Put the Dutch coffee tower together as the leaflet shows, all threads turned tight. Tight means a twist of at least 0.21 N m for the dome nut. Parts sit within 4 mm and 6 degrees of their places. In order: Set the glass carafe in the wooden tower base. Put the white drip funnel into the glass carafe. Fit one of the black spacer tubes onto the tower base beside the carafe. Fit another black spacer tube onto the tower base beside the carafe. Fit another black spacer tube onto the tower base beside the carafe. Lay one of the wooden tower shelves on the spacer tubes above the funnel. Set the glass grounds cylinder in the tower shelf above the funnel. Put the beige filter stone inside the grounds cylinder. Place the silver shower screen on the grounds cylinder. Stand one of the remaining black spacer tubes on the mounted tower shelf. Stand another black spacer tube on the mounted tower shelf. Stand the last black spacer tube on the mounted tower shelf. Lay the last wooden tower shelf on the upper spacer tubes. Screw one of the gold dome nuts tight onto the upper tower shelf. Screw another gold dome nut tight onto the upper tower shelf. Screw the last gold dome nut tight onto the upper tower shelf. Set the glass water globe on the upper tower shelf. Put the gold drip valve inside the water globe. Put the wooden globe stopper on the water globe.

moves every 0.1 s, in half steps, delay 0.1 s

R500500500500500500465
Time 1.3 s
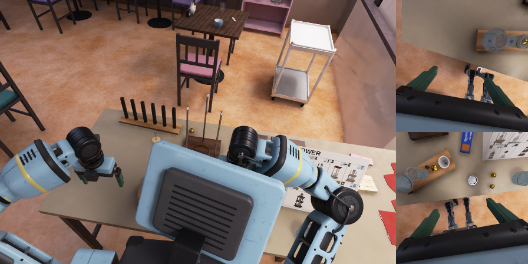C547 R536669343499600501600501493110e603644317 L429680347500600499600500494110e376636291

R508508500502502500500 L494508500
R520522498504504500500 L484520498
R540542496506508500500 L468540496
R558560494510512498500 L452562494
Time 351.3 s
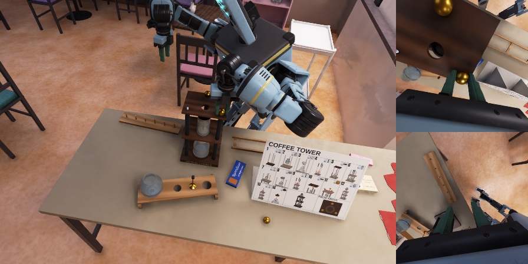C547 R466653511500600500540500592042e465619585 L533662420501600500600499491028e597631385

L500500500500512500500
L500500500500452500500e506490502
L500500500500416500500
L500500502500398500500
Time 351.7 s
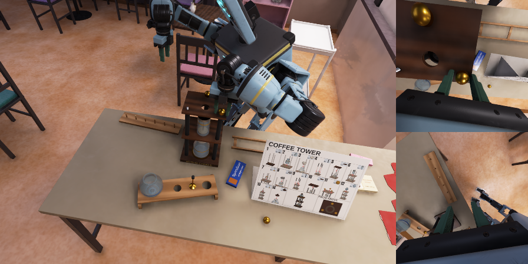C547 R466653511500600500540500592042e465619585 L533662420501600500598499479038e597629386

L500500502500392500500e510486502
L500500500500392500500
L500500500500392502500
L500500500500392502500e510486504
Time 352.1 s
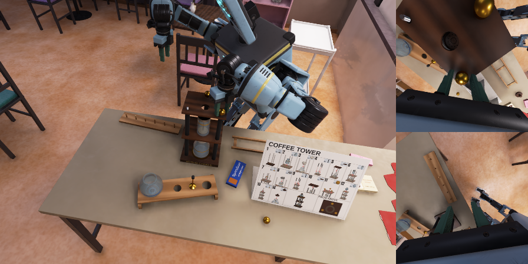C547 R466653511500600500540500592042e465619585 L533662420501600501583499556038e599627386

L500500500500392500500
L500500500502392500500
L500500500500392502500e512484504
L500500500500392502500
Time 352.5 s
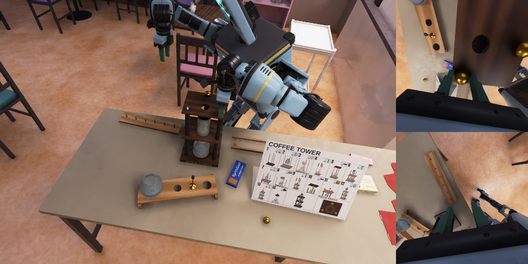C547 R466653511500600500540500592042e465619585 L533662421500600501515499599038e600624387

L500498500500392502500
L500500500500392502500e508484506
L500500500500392502500
L500500500502392500500
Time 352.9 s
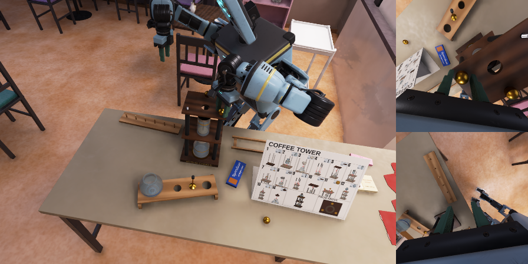C547 R466653511500600500540500592042e465619585 L533662420499600500437499578038e602620388

L500500500502392500500e506482508
L498500500500392502500
L500500500500392502500
L500500500500396502500
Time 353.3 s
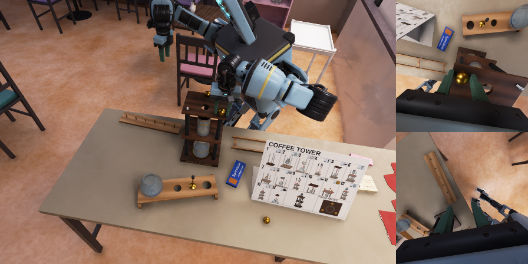C547 R466653511500600500540500592042e465619585 L533663420499600500400499506038e603617390

L500500500500408502500e498504498
L500500500500424500500e494516492
L500500498500456500500
hold
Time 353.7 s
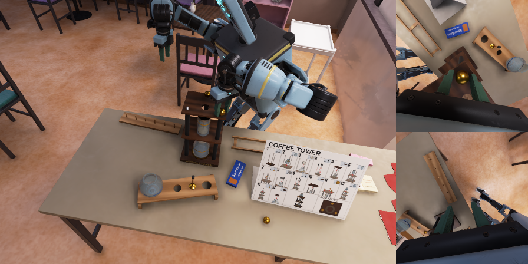C547 R466653511500600500540500592042e465619585 L533663420500600499420499440038e603617390

hold
L500500500500500500500
L500500500500504500487
L500500500500532500500
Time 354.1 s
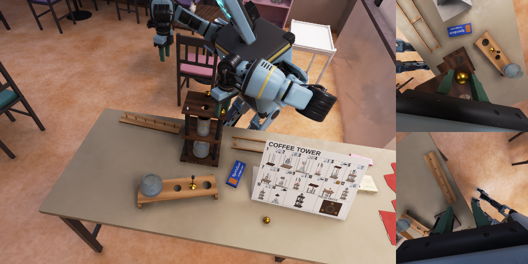C547 R466653511500600500540500592042e465619585 L533662420499600499424499435038e603618389

L500500500500562500500
L500500500500586498500
L500500500500602498500e496514494
L500500500500608500495
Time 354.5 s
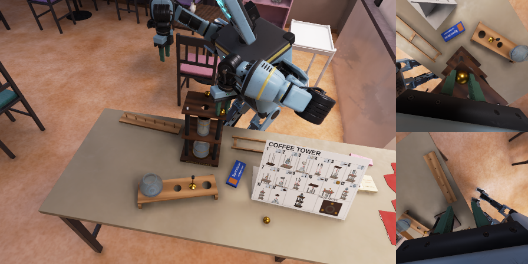C547 R466653511500600500540500592042e465619585 L533662420499600499404499472028e602620388

L500500500500608500500
L500500500500608498500e494512496
L500500500500608498500
L498500500498608498500
